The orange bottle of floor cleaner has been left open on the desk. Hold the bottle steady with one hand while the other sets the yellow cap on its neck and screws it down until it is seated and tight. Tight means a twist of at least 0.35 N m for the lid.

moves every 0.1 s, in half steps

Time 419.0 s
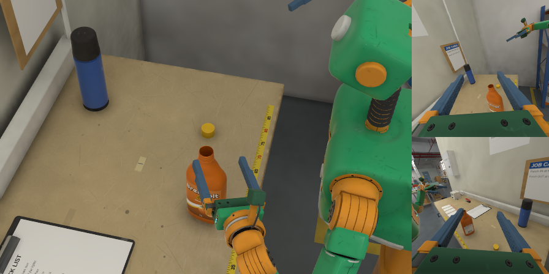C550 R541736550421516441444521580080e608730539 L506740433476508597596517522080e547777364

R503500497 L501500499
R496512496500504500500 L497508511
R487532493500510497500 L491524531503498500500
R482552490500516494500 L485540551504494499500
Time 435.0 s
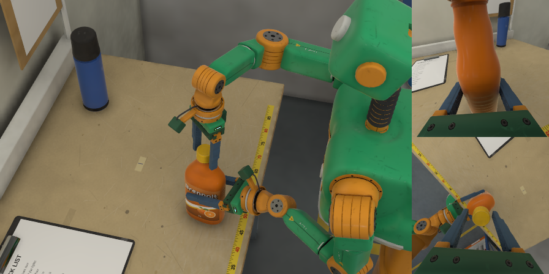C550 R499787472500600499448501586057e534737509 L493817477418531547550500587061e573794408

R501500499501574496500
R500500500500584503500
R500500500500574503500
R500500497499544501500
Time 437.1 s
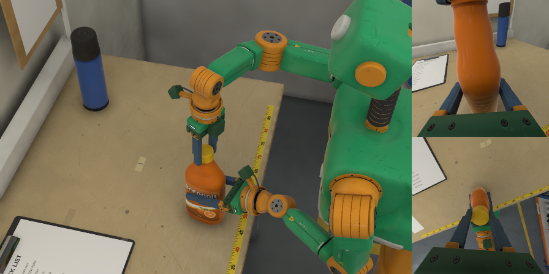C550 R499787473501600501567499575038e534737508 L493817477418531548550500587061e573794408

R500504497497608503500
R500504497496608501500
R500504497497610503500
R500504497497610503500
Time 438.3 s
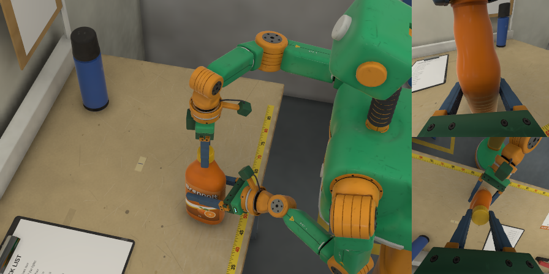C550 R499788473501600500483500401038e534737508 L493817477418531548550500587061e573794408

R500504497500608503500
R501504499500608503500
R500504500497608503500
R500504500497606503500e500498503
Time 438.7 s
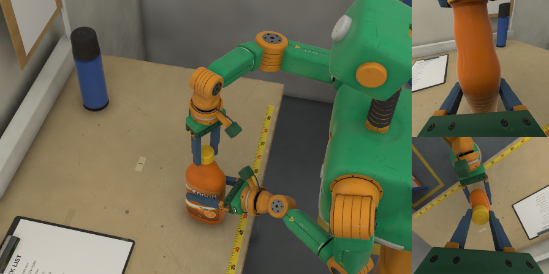C550 R499788473501600500416501445038e534737508 L493817477418531548550500587061e573794408

R500504497499592501500
R500504497500572503500
R500504497500554503500
R500504497499540501500
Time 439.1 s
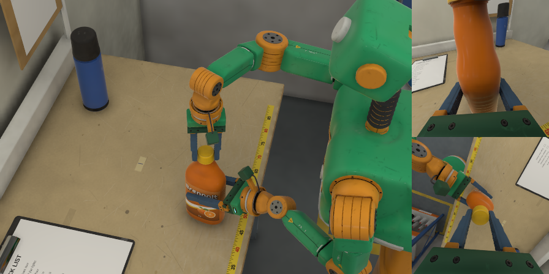C550 R500788473501600500400501497038e534737508 L493817477418531549551500586061e573795407

R499504499499524501500
hold
hold
R500504497500506503500
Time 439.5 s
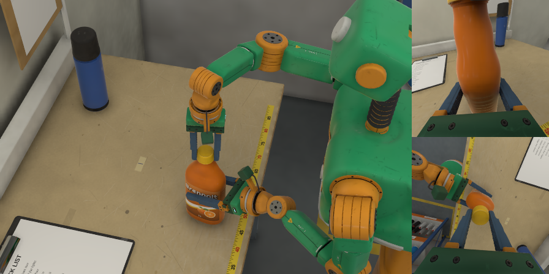C550 R499788473501600500400501505038e534737508 L493817477419531549552500586061e572795407

hold
hold
R499504499499504501522 L497502497500496500519
hold
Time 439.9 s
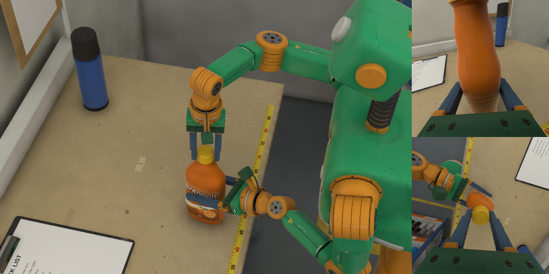C550 R499788473501600500400501506051e534737508 L493818477419531549552500586073e572795407

R501500499500504503500
hold
R504494499500502503504 L506498497
R503478500499500504500 L519496490
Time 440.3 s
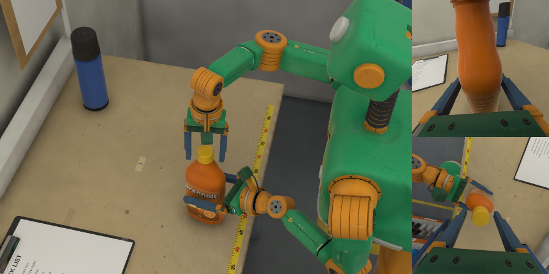C550 R499788473500600500400500508064e534737508 L493817476418531548550500586080e573795408

R506460503496500507504 L534494481
R515448507490500513500 L549492473e543486475
R524444513486500520504 L557490467e551480470
R529452519484500524500 L563488467499500501500e554478467
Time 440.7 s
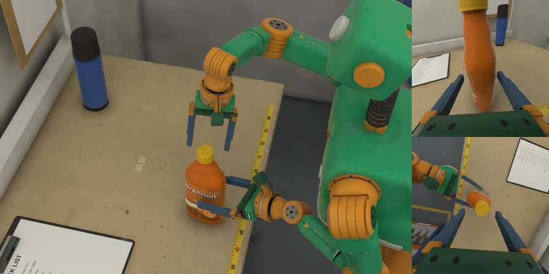C550 R502777474490599493401490508072e538733516 L502816471418531548550500586080e583792402

R534466523484500524504 L563488467e556476468
R538476525483500522500 L560490467e557470470
R538484525484500521504 L559492466e553466471
R535490522488500517500 L550492471e543468475
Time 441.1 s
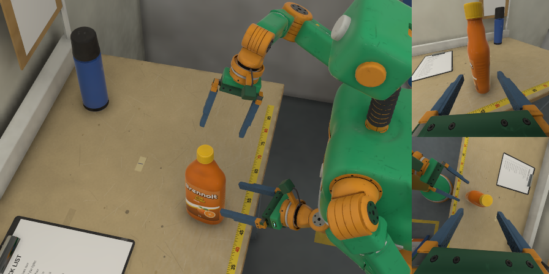C550 R509771480471594480404472511080e550735531 L516813463418531548550500586080e595786395

R528494517491498511500 L537494478e530474479
R517498509494498506500 L521496488e514486489
Le504496496
hold
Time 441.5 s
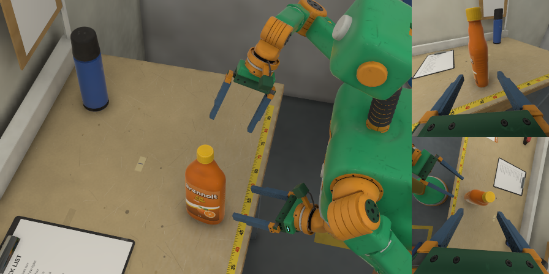C550 R514770483465590475406467512080e557737537 L521812461418531547550500587080e599782392

hold
hold
L501500499500502500500
hold
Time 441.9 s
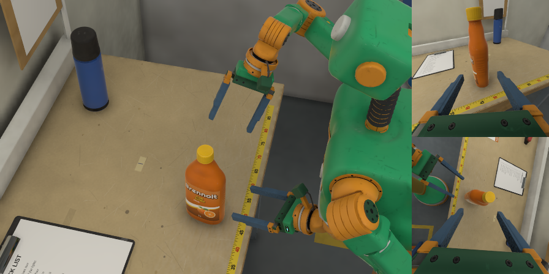C550 R513770483466591476406468512080e557737536 L521812461418531548550500586080e599782392

R503498497
hold
hold
hold
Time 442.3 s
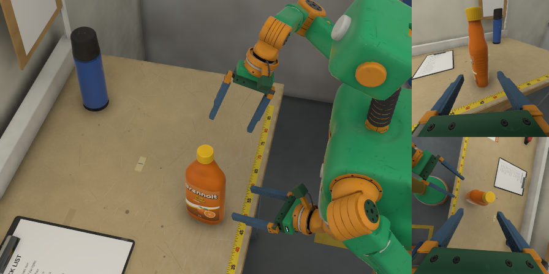C550 R513770482466591476406468512080e557737536 L521812461418531548551500586080e599782392

hold
hold
hold
hold
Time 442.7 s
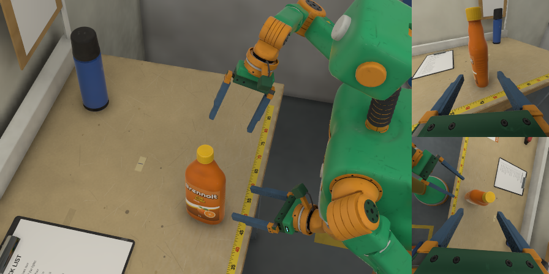C550 R513770482466591476406468512080e557737536 L521812461418531548551500586080e599782392

hold
hold
hold
hold
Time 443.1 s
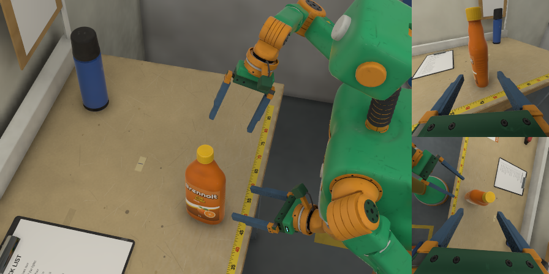C550 R513770482466591476406468512080e557737536 L521812461418531548551500586080e599782392

done
